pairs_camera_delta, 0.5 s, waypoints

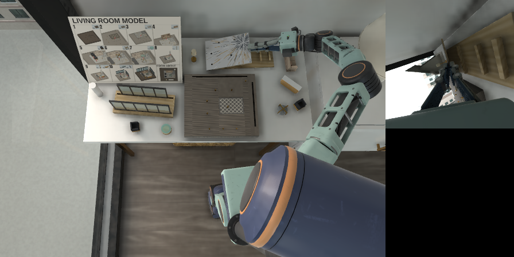R 261 -352 1232, -90 -4 44, 41 31 86, 3. Base. Camera 1172, 0 -27 -96

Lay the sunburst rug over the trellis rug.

position x=+2 y=-9 z=-33 rotation rx=+1.8 ry=-10.4 rz=+2.8 grip=-3 | base forward=+0 left=+0 turn_left=+0.0
